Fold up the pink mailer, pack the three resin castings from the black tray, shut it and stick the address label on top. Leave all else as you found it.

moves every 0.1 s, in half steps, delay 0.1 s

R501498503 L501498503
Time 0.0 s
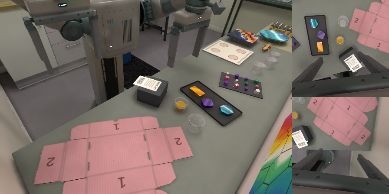C543 R454567354500600500422500438128e374495385 L540580390500600500422500438128e583525462

B499505500
B498518499
B497534498
B496547498
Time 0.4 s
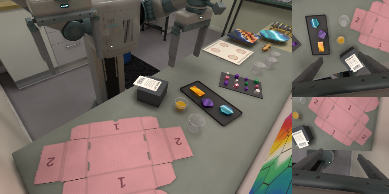C543 R455568356500600501422501438128e376495387 L542580392501600501422501438128e585525464

B494553499
B494551498
B496541498
B498525499
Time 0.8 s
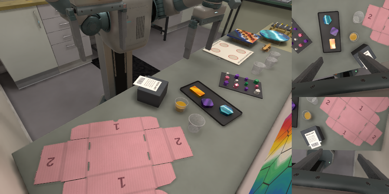C543 R472566373499600500421499438128e390495402 L559580408499600500421499438128e599525478

hold
hold
hold
hold
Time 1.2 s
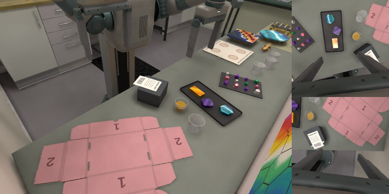C543 R473567374500600501421500438128e395495406 L560580409500600500421500438128e603525482

hold
hold
hold
hold
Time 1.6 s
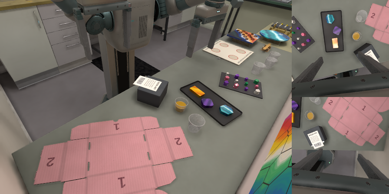C543 R474567374500600500421500438128e395495406 L561580410500600500421500438128e604525482

hold
hold
hold
hold
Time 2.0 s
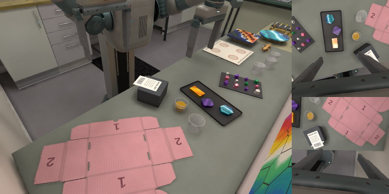C543 R474567374500600501421500438128e394495406 L561580409500600500421500438128e603525482

hold
R497498501
R493496500498502499500
R488496497499504497500
R483494496499506497500
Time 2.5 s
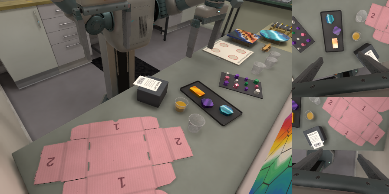C543 R473567374500600500421500438128e394495406 L561580409500600500421500438128e604525482

R477494494499508494500e478506507
R474494492499510494500e473506511
R468494490498512492500e467508514
R463494490498514492500e462514513
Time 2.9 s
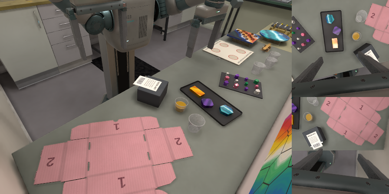C543 R470566373502600500419502442128e390496407 L561580409500600500421500438128e604525482

R459494489499514490500e457518514
R455496489499516490500e451522515
R451496486501516488500e448524516
R448500487501518488500e446528516
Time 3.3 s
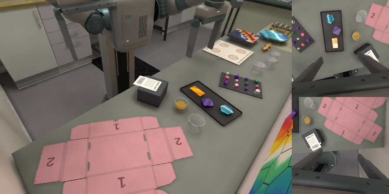C543 R464566370508600500415506448128e383499410 L561580409500600500421500438128e604525482

R448502487502518487500e443534517
R447506489502520487500e440540517
R447508489503520485500e437544518
R446512490504520483500e436550517
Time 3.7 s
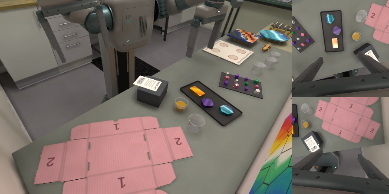C543 R456566368515599499411513456128e373504413 L561580409500600500421500438128e604525482

R448516491505520482500e434554516
R452522492506518480500e435562514
R457526493506518480500e437566511
R463532494507518478500e441572509
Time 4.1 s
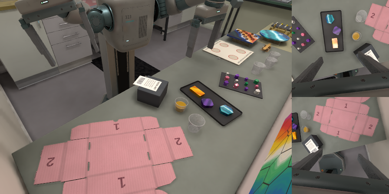C543 R448569366525597500409523467128e362513416 L561580409500600500421500438128e604525482

R469536496507516478500
R475540498510514478500
R484542499510512478500
R493544500512510479500e462590489
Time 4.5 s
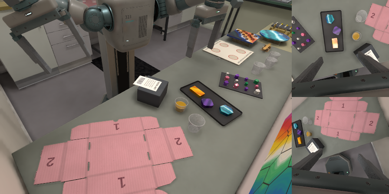C543 R442574365536593501410536476128e353525417 L561580409500600500421500438128e604525482

R503546502512508479500e468592483
R514546504513506477500e475598476
R524546507513504477500e481600471
R536546507515502478500e490596464
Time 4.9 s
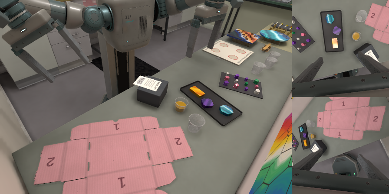C543 R442582364548588505414548484128e347539416 L561580409500600500421500438128e604525482

R545544509513500480500e499594458
R554542512512498482500e506592456
R562538515512494482500e515590450
R571532519511492483500e522584445
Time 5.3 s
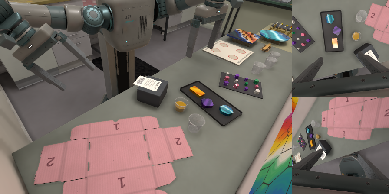C543 R448589365557581511420558488128e346553411 L561580409500600500421500438128e604525482

R578528521510490485500e531578439
R584522523509488487500
R589518526508486488500
R589514529508484491500
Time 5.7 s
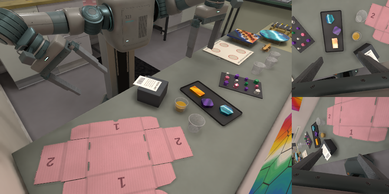C543 R459594368564575519426566488128e349565403 L561580409500600500421500438128e604525482

R591512530506484494500e561540430 Le498502496
R591508530503482495500e567532429
R595506528501480498500e576520426 Le498502496
R598506527499476502500e589514418
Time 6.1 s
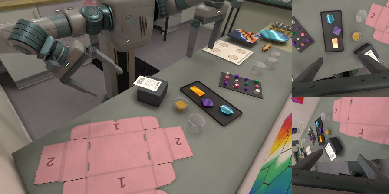C543 R472597371565572527429569485128e357572393 L561580409500600500421500438128e604525482

R592508521496476507500e596502418
R589508514492474512500e603488422 Le498502496
R585508509487474515500e611478425
R580506503485474519500e617468429
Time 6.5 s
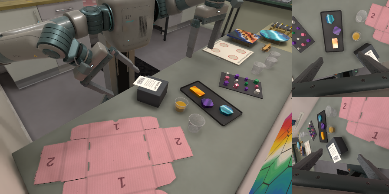C543 R487598375559573534430567475128e372573381 L561580409500600500421500438128e604525482

R573506499481474521500e620458436
R567504494480474523500e616450446
R560500492479476524500e612442455
R556496489477478523500e609442463
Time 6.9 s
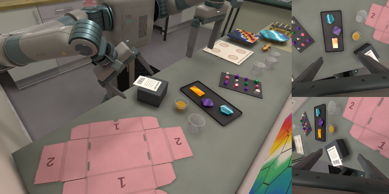C543 R500600374543583535428555458128e394565369 L561580409500600500421500438128e604525482

R551492489476482525500e604440471
R545488487474484524500e599440478
R541486486474484524500e595438484
R537482484475486522500e590434491
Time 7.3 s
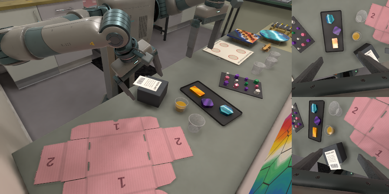C543 R507599373530591529427542445128e405558365 L561580409500600500421500438128e604525482

R533480483475488522500e584434496
R527478485477490520500e577438501
R524476485477492520500e572442505
R521476487479492520500e565446507
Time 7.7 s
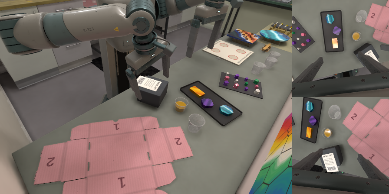C543 R513597370517597519428526436128e418548365 L561580409500600500421500438128e603525482

R518476488481494518500e559450509
R515476488483494515500e551454510
R512476489484496513500e544460510
R509480490485496512500e539466510
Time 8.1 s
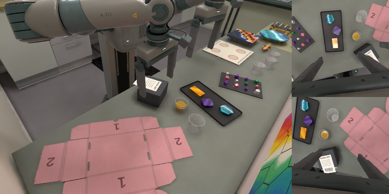C543 R516593367507599509428511431128e427540366 L561580409500600500421500438128e603525482

R507480493487498508500e533472508
R506484494490498508500e526478508
hold
R503492499495500504500
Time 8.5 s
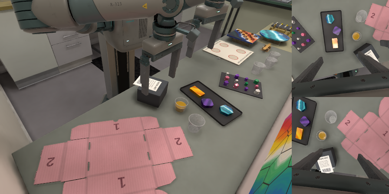C543 R517591365502600502429503429128e432535368 L561580409500600500421500438128e603525482

hold
hold
hold
hold
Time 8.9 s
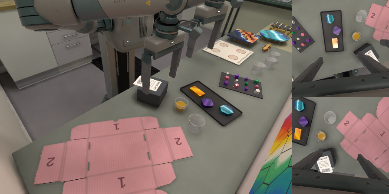C543 R518590365500600500429500429128e433533368 L561580409500600500421500438128e603525482

hold
R499496504
R501496506
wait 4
B500500497
B501498487
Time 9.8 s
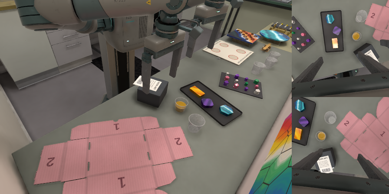C543 R518590365500600500429500429128e433533368 L561580409500600500421500438128e603525482

B502496473
B503494459
R496498499 B503492447
B503491437
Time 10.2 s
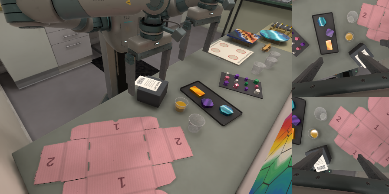C543 R504590360500600500423500436128e423533370 L550580400500600500416500445128e600525472

B504490429
B504489424
B505488422
B504489423
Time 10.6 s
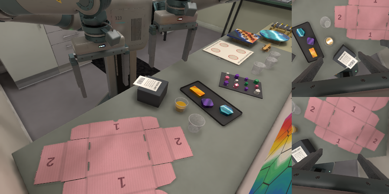C543 R468590353500600500412500453128e392533378 L521580383500600500407500464128e586525443

B504489427
B504490433
B504492443
B502494454
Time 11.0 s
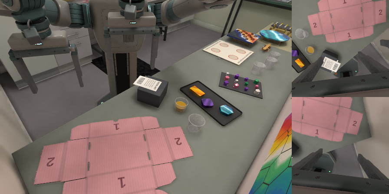C543 R431590353500600500404500472128e361533394 L490580371500600500401500483128e565525417

B501495468
B501497482
hold
hold
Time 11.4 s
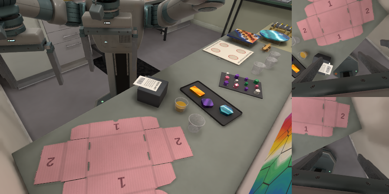C543 R417589356500600500402500480128e348533404 L477580369500600500400500492128e553525406

hold
hold
hold
R520512475 L529518478500498500500
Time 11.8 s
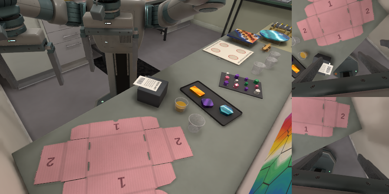C543 R417590355500600500402500480128e348533404 L477580369500600500400500491128e553525406

R540526447 L558540453500496500500
R559540424 L586560430500494500500
R566548412500500500460 L597568421500494500460
R565548411500500500460 L595568419500494500460
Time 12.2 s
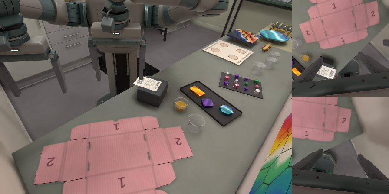C543 R424595346500600501402500480124e357536397 L487587360500600501401500489127e559531405

R564546413498500499460e593528447 L594566421498494499460
R562546414497498501460e598528450 L593566423498494499460
R564548413497498501460e603532454 L594568421498494499460
R562554414497498501460e605540455 L594570421497494501460
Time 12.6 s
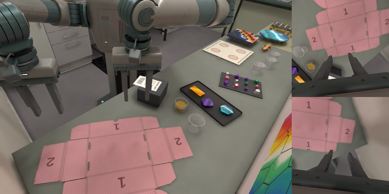C543 R433601334500600501402500479043e368539391 L500596349500600501401500486047e563538404

R557562418497500501460 L590576423497494501460
R552574426497500501485 L583586430498494499482
R546584435 L572598440498494499500
R535596449 L557612454498494499500e506562487
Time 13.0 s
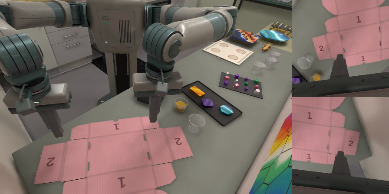C543 R442611321500600501402500479000e383545385 L514609337500600500401500483000e567546403

R525602463 L543618464498494499500
R515596478 L526608479498494499500
R508578491e522546488 L514586490
R502550497 L504552498497496501500
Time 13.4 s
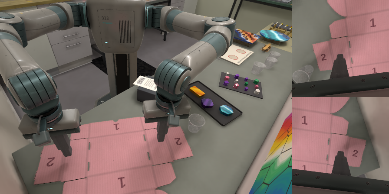C543 R446627315500600500402500479000e392555381 L521627331500600500402500480000e569555402

L502526501
hold
L499502502500500500500
R499500502
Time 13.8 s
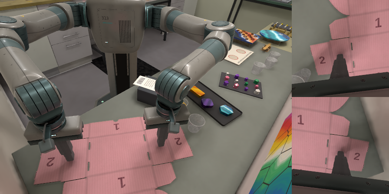C543 R446631314500600500402500479000e393558381 L521632331500600499402500479000e570559402

hold
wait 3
R498498503 L499496504
R496498502 L499494504
hold
